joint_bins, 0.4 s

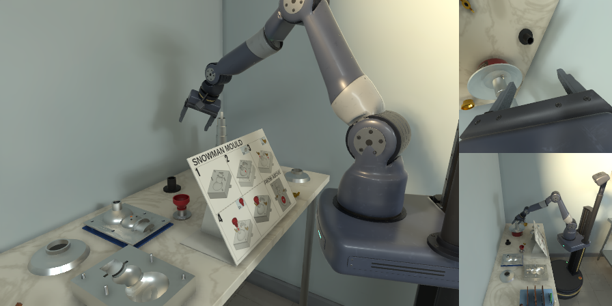R joints 30 40 76 -3 28 44, 605 -324 285, 50 -32 -80, 85 37 38, 88. Torso joints 581. Base. Camera 256 715 504, 19 -94 -29, -98 -20 0

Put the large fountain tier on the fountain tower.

104 133 136 135 112 197 204 128 128 128 128
